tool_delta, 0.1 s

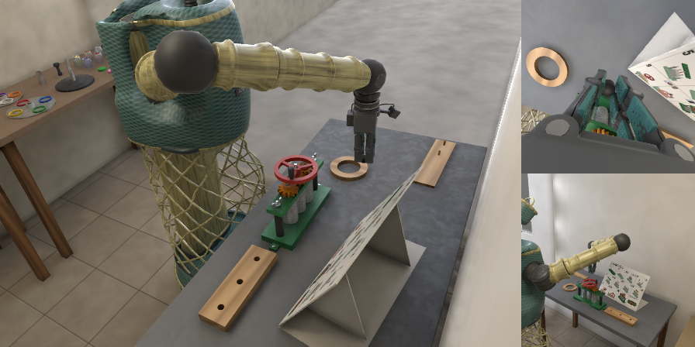R 228 661 958, 2 100 0, -31 0 -95, 18. Base. Camera 862, -6 59 81, 100 10 0

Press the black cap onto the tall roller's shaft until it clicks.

R452521478499498507482
